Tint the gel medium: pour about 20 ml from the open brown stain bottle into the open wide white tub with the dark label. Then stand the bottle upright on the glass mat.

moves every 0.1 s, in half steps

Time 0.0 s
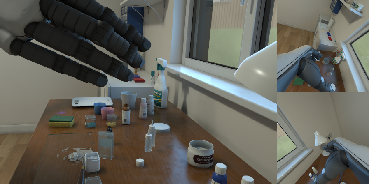C513 R489501346570552549559496419137t521485675i530648677m506649678r482650673l460647646e384542264 L446474519582558498527459413136t521515675i530352677m506351678r482350673l460353646e337434577

R498498500 L498498500
hold
Ri501500500m501500500r500485502l500497502
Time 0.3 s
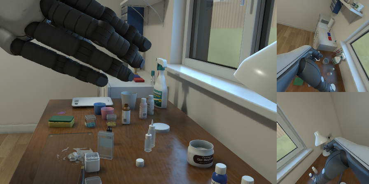C513 R489501346570552549559496419137t521485675i530648677m506649678r482649673l460647646e384542265 L446474519581558498527460413136t521515675i530352677m506351678r482350673l460353646e337434577

Ri503500500m502500500r501441491l502469509
Rm503500500r502416458l509424494
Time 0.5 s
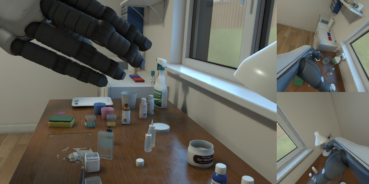C513 R489501346570552549559496419137t521485675i532648677m507649678r483609671l461627653e384542265 L446474519581558498527460413136t521515675i530352677m506351678r482350673l460353646e337434577

Ri503501500r503429424l511413454
Rr501467433l506445432
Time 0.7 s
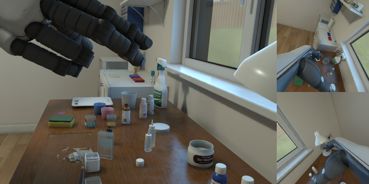C513 R489501346570552549559496419137t521484675i534649677m509649678r485558614l469558623e384542265 L446474519581558498527460413136t521515675i530352677m506351678r482350673l460353646e337434577

Rr501494464l502484451
Rl499502479
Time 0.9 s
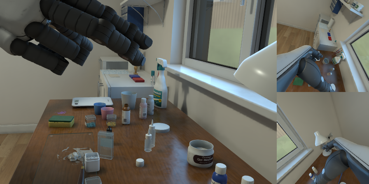C513 R489501346570552549559496419137t521484675i534648677m509649678r485557595l469554590e384542265 L446474519581558498527460413136t521515675i530352677m506351678r482350673l460353646e337434577

Ri500499500r501500498l501501494
R497500507t500504501i500496501m500496500l501501495
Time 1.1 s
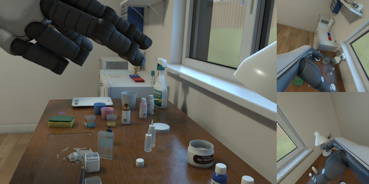C513 R489501346570552549559496419137t521484675i534645678m509649678r486557595l469555586e384542265 L446474519581558498527460413136t521515675i530352677m506351678r482350673l460353646e337434577

R496504519t500507502i500494501m500493500
R495510540t500510501i500494499m500490500
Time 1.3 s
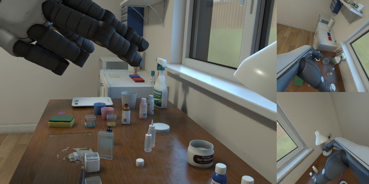C513 R488502349570552549559496419131t521489677i533638680m509644678r486557594l470555585e385543266 L446473519581558498527460413136t521515675i530352677m506351678r482350673l460353646e337434577

R494516563t500510500i500496498m500489500
R494520583t500511500m500489500e552528564
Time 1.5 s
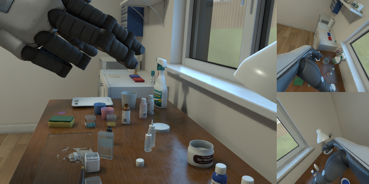C513 R488504357570552549559496419118t522497677i533635678m509637678r486557594l470555585e389545271 L446473519581558498527460413136t521515675i530352677m506351678r482350673l460353646e337434577

R493524596498498502500t500510500i500496499m500489500e556528573
R493526602t500510500i500493500m500489500e556530582
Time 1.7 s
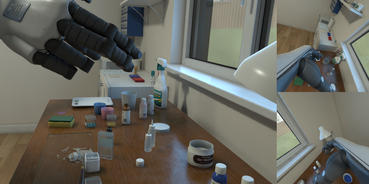C513 R487507364570552549559496419111t522501677i533634678m509632678r486557594l470555585e394548279 L446474519581558498527460413136t521515675i530352677m506351678r482350673l460353646e337434577

R493528602498496502500t500511500i500490500m500489500e551530587 L496498499
R493528602497494505500t500510500i500489500m500495500e544528586
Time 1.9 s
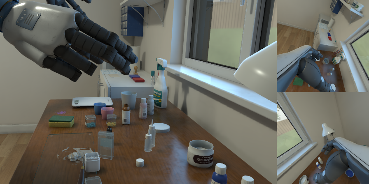C513 R487511378569554549560496420094t522509677i533626678m509623678r486557594l470555585e400552288 L446474519581558498527460413136t521515675i530352677m506351678r482350673l460353646e337434577

R494526600497494505500t500503500i500490500m500495500e540522587
R494526600497494505500t500503500i500495500m500496500e538518584
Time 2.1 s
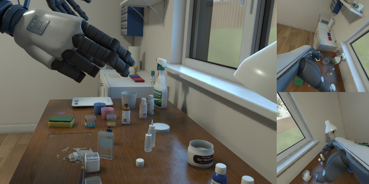C513 R486514389567556549561496421087t522512677i533620678m509621678r486557594l470555585e404554298 L446474519581558498527460413136t521515675i530352677m506351678r482350673l460353646e337434577

R494528600497492507500t500499500i501500500m500499500e535516582
R494528600496492509500t500507500i500498500m500497500r500501498l500500498e531512583
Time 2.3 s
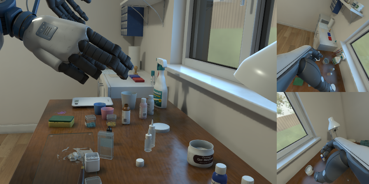C513 R485517400564558550563496423086t522513677i534620678m509620678r486557594l470555584e408556307 L446474519581558498527460413136t521515675i530352677m506351678r482350673l460353646e337434577

R496528599494490510500t499500500i500498500m500499500r500500499l501500500e529508582
R496528599494490510500t500501500i500498500e527506580
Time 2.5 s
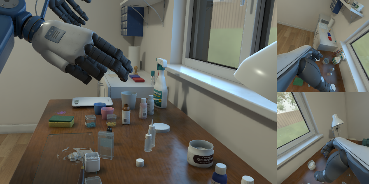C513 R485521411561562550566496425082t521515677i533618678m508618678r486557593l470555584e411556316 L446474519581558498527460413136t521515675i530352677m506351678r482350673l460353646e337434577

R496530597494490510500r500500501e524504579
R496528597494490510500l500500501e522500577
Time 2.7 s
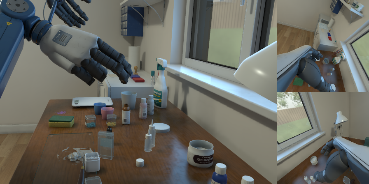C513 R484523419558564550568497426083t521514677i534618678m508618678r486557593l470555584e414557325 L446474519581558498527460413136t521515675i530352677m506351678r482350673l460353646e337434577

R496528597494490510500e517498576
R496528597494490510500e515498576
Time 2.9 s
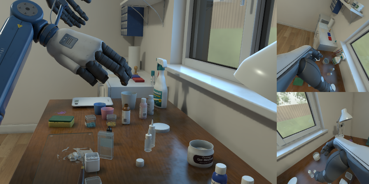C513 R484528433553568551571497429083t521515677i534618678m508618678r486557594l470555585e416557333 L446474519581558498527460413136t521515675i530352677m506351678r482350673l460353646e337434577

R495530595494488510500e513496575
R497530595492488512500e511494575
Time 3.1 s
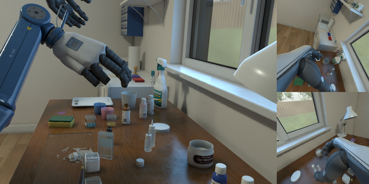C513 R483531443548572550574498432083t521515677i534618678m508618678r486557594l470555585e417556342 L446474519581558498527459413136t521515675i530352677m506351678r482350673l460353646e337434577

R498532597492488512500e509490576
R498532597492488512500e509488574
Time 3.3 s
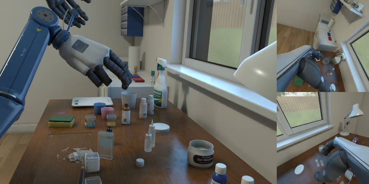C513 R482535454543575550576499435083t521515677i534618678m508618678r486557594l470555585e418555350 L446474519581558498527459413136t521515675i530352677m506351678r482350673l460353646e337434577

R499534595492488512500e506488572
R501534594493486514500e504484573
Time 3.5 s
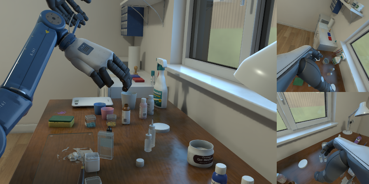C513 R482539465537579549579501439083t521515677i534618678m508618678r486557594l470555585e419554358 L446474519581558498527459413136t521515675i530352677m506351678r482350673l460353646e337434577

R501536594491486514500e504482573
R501538594491484514500e504478573
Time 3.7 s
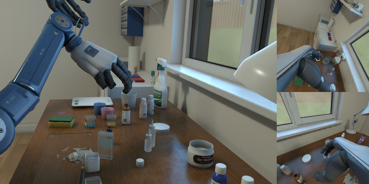C513 R482544475530583547582502443083t521515677i534618678m508618678r486557594l470555585e420551366 L446474519581558498527460413136t521515675i530352677m506351678r482350673l460353646e337433577

R501540594489484517500e519460563
R502542592489484517500e541434546
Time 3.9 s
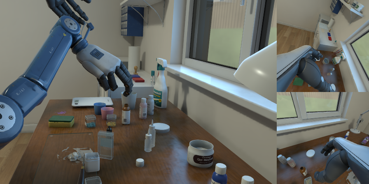C513 R481549486522587545585505448083t521515677i534618678m508618678r486557594l470555585e421548373 L446474519581558498527459413136t521515675i530352677m506351678r482350673l460353646e337433577

R506542587491486514500e552420537
R508544572494488512500e546426529
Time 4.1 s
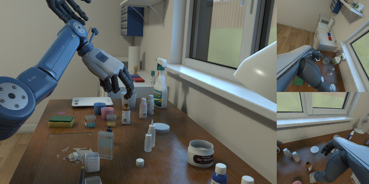C513 R482554495516589542587507451083t521515677i534618678m508618678r486557594l470555585e426539378 L446474519581558498527460413136t521515675i530352677m506351678r482350673l460353646e337433577

R507540556497492507500e536436523
R506534534e525454513
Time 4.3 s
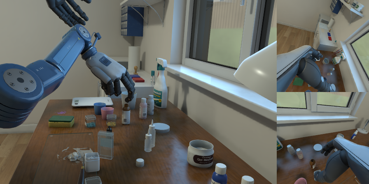C513 R482559501514590541588508453083t522515677i534618678m508618678r486557594l470555585e430532381 L446474519581558498527459413136t521515675i530352677m506351678r482350673l460353646e337433577

R504524518e514474507
R501514506e507488503
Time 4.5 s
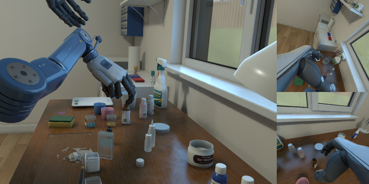C513 R483562503514590541588508453083t522515677i534618678m508618678r486557594l470555585e432529382 L446474519581558498527459413136t521515675i530352677m506351678r482350673l460353646e337433577

R500502500
hold
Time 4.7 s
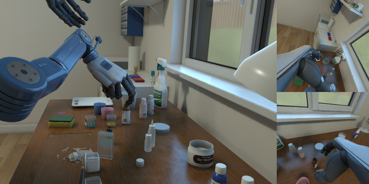C513 R483562503513590542588508453083t522515677i534618678m508618678r486557594l470555585e432529381 L446474519581558498527459413136t521515675i530352677m506351678r482350673l460353646e337433577

hold
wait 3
R499496496
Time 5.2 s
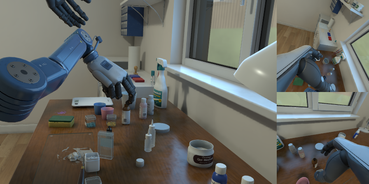C513 R483562503513590542588509454083t522515677i534618678m508618678r486557594l470555585e432529381 L446474519581558498527459413136t521515675i530352677m506351678r482350673l460353646e337433577

hold
R497496497
hold
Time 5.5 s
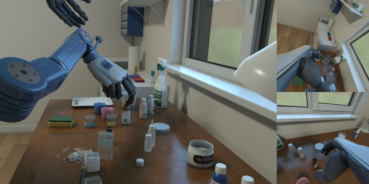C513 R483562503513590542588509454083t522515677i534618678m508618678r486557594l470555585e432529381 L446474519581558498527459413136t521515675i530352677m506351678r482350673l460353646e337433577

hold
R502506502t500502500i500498500m500498500e501494506
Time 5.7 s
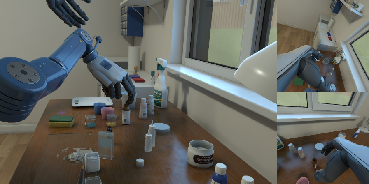C513 R483562503513590542588509453083t522515677i534618678m508618678r486557594l470555585e432529381 L446474519581558498527459413136t521515675i530352677m506351678r482350673l460353646e337433577

R507518505500500498500t500505500i500494500m500494500e505486505
R513534511500500490500t500508500i500491500m500491500e512476508
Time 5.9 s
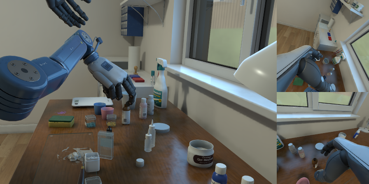C513 R484564503514590542588508453079t522516677i534616678m508616678r486557594l470555585e433527381 L446474519581558498527459413136t521515675i530352677m506351678r482350673l460353646e337433577

R517548519501500485500t500510500i500490500m500489500e515468511
R517554521501500487500t500511500i500490500m500489500e515462519
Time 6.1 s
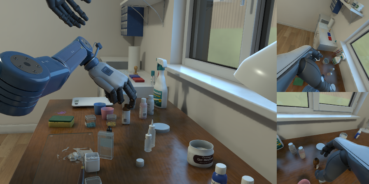C513 R485568505517589542588505454070t522520677i534611678m508611678r486557594l470555585e435524382 L446474519581558498527459413136t521515675i530352677m506351678r482350673l460353646e337434577

R515550521500500492500t500509500i500495500m500495500e510460524
R510542518t500503500i500496500m501496500e504468528
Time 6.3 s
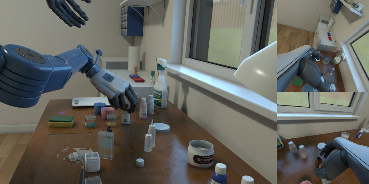C513 R488575508522588542588501453054t522528677i534604678m508604678r486557594l470555585e436520384 L446474519581558498527459413136t521515675i530352677m506351678r482350673l460353646e337433577

R507532513t500498500i500499500m501500500e498484525
R504520507t500502499i500497499m500497499r500500499l500500499
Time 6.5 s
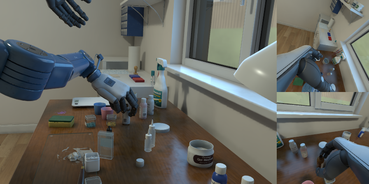C513 R489579510522588542588500453053t522529677i534603678m509603678r486557594l470555585e436518386 L446474519581558498527459413136t521515675i530352677m506351678r482350673l460353646e337433577

R503510503t500501500i500499500m500499500r500500499l501500500
R498504502t500503500i500499500
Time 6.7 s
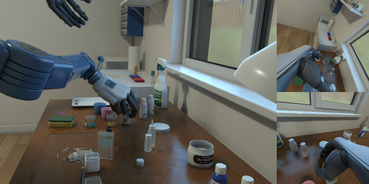C513 R489581511522588542588500453051t522530676i534601678m509602677r486557593l470555584e435518387 L446474519581558498527459413136t521515675i530352677m506351678r482350673l460353646e337433577

Rt500506499i500498500m500498500r500500498l501501498
R498496498t500501500i500501500m500501500r500500501l500500501
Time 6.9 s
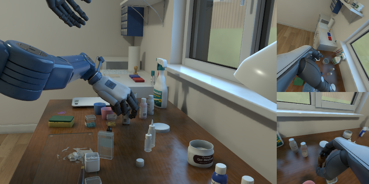C513 R489581511522588542588500453047t522533676i534601678m509601678r486557593l470556583e435519387 L446474519581558498527459413136t521515675i530352677m506351678r482350673l460353646e337433577

Ri500501500m500501500r500500501l500500501
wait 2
Rt500503500i500497500m500496500
Rt500505500i500496500m500495500
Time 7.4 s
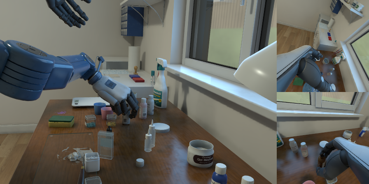C513 R489581511522588542588500453049t522532677i534602678m509602678r486557594l470555585e435519387 L446474519581558498527459413136t521515675i530352677m506351678r482350673l460353646e337433577

Ri500496500m500495500
Rt499504500i500496500m500495500
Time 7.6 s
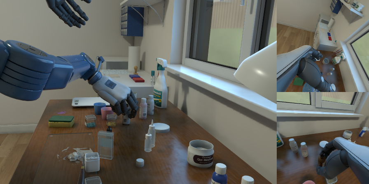C513 R489581511522588542588500453041t522536677i534598678m509598678r486557594l470555585e435519387 L446474519581558498527459413136t521515675i530352677m506351678r482350673l460353646e337433577

Rt499504500i500496500m500495500
Rt500504500i500496500m500495500
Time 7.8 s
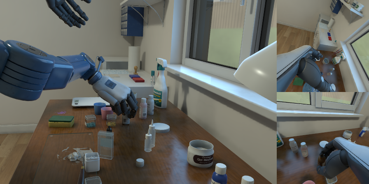C513 R489581511522588542588500453037t521538677i534596678m509595678r486557594l470555585e435519387 L446474519581558498527459413136t521515675i530352677m506351678r482350673l460353646e337433577

Rt500504500i500496500m500495500
Rt500504500i500496500m500495500
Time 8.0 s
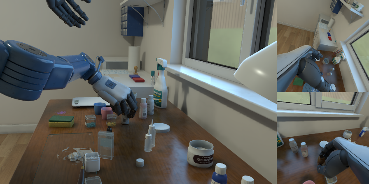C513 R489581511522588542588500453032t521540677i534594678m509592678r486557594l470555585e435519387 L446474519581558498527459413136t521515675i530352677m506351678r482350673l460353646e337433577

Rt500504500i500496500m500495500
Rt500499500i500496500m500500499
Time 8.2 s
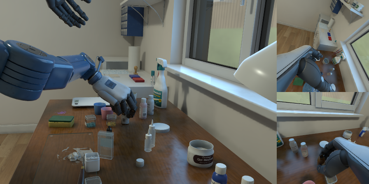C513 R489581511522588542588500453029t521541677i534591678m509590678r486557594l470555585e435519387 L446474519581558498527459413136t521515675i530352677m506351678r482350673l460353646e337433577

Rt500501499i500501500m500499499
Rt500506499i500499500m500497499r500500499l500500499
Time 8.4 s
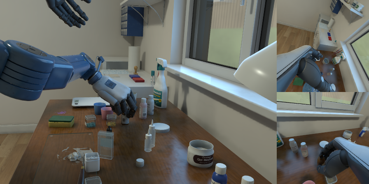C513 R489581511522588542588500453030t521540677i534590678m509590678r486557594l470555585e435519387 L446474519581558498527459413136t521515675i530352677m506351678r482350673l460353646e337433577

Rt501510498i499498499m500495499r500500496l501500496
hold
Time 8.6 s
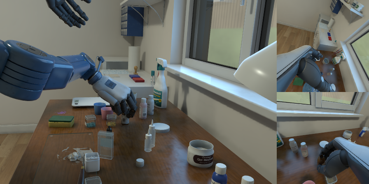C513 R489581511522588542588500453028t522541677i534591678m509590678r486557593l470556584e435519387 L446474519581558498527459413136t521515675i530352677m506351678r482350673l460353646e337433577

R499492496i499496499r500500496l501501496
R501482496r500500496l501501496
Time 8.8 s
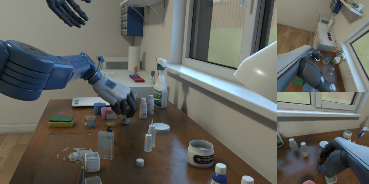C513 R489581511522588542588500453028t522542677i533591678m509590678r486557590l470556581e435519387 L446474519581558498527459413136t521515675i530352677m506351678r482350673l460353646e337433577

R508466488m499495498r500500496
R517452474500498498500t500508498r500501496l501501497
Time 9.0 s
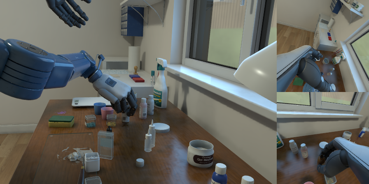C513 R490578510522588542588500453027t522542677i533591678m509590678r486557587l470557578e436517386 L446474519581558498527459413136t521515675i530352677m506351678r482350673l460353646e337433577

R531446456495494497500t500509498r500501496l500501497e527468465
R547448438487488497500t500510498i500495499r500501496l500501497e534458451
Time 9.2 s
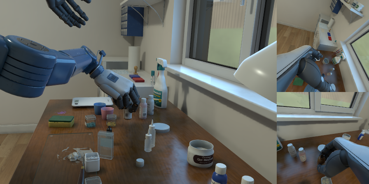C513 R493573506522589541589498455027t521542677i533591678m508589678r486558585l470557577e439515382 L446474519582558498527459413136t521515675i530352677m506351678r482350673l460353646e337433577

R557454427480482494500m500495499r499501496l500501497e535454445
R561464425478476493500r499501497l500501497e532458441
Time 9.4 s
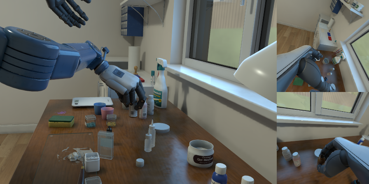C513 R499568498522591536592493461026t521542677i534591678m508589678r486558583l470558575e443510376 L446474519581558498527459413136t521515675i530352677m506351678r482350673l460353646e337434577

R559470427475474491500m500495498r499501497e526460443
R557474427473474492500r500502498l500501498e522460446
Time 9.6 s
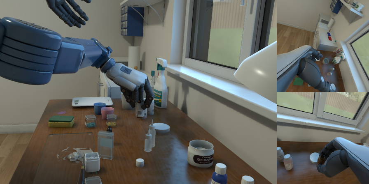C513 R506565490522593529595487471026t521542677i534591678m508588678r486558581l469559573e446505369 L446474519581558498527459413136t521515675i530352677m506351678r482350673l460353646e337434577

R557478425473474492500e521458446
R558484423473474492500t501511497m500495498r500502499
